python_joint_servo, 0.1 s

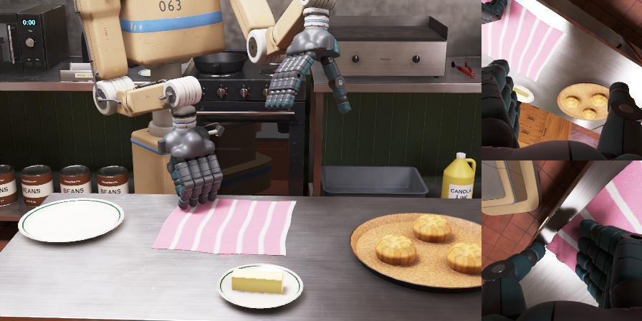R joints 2 -3 106 -2 -105 7, 410 -222 928, 3 1 -100, 99 -11 3, 53, tips 0 -41 180, 43 38 184, 14 38 184, -14 38 184, -43 38 184. L joints 46 -7 84 11 -112 -83, 623 8 1169, 19 -25 -95, 30 94 -19, 156, tips 0 97 180, 43 -93 183, 14 -93 183, -14 -93 183, -43 -93 183. Torso joints 736. Camera 1706 -1188 1592, -70 62 -34, 67 75 -1
right.servo_j([0.041, -0.046, 1.845, -0.035, -1.840, 0.116])
right.gripper.move(0.053)
right.move_thumb(0.000, -0.041, 0.180)
right.move_index(0.043, 0.038, 0.184)
right.move_middle(0.014, 0.038, 0.184)
right.move_ring(-0.014, 0.038, 0.184)
right.move_little(-0.043, 0.038, 0.184)
left.servo_j([0.811, -0.131, 1.470, 0.187, -1.957, -1.457])
left.gripper.move(0.156)
left.move_thumb(0.000, 0.097, 0.180)
left.move_index(0.043, -0.093, 0.183)
left.move_middle(0.014, -0.093, 0.183)
left.move_ring(-0.014, -0.093, 0.183)
left.move_little(-0.043, -0.093, 0.183)
torso.move(0.736)

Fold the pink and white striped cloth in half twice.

right.servo_j([0.038, -0.045, 1.839, -0.033, -1.826, 0.117])
right.move_thumb(0.000, -0.040, 0.180)
right.move_index(0.043, 0.037, 0.184)
right.move_middle(0.014, 0.037, 0.184)
right.move_ring(-0.014, 0.037, 0.184)
right.move_little(-0.043, 0.037, 0.184)
left.servo_j([0.814, -0.130, 1.466, 0.188, -1.956, -1.456])
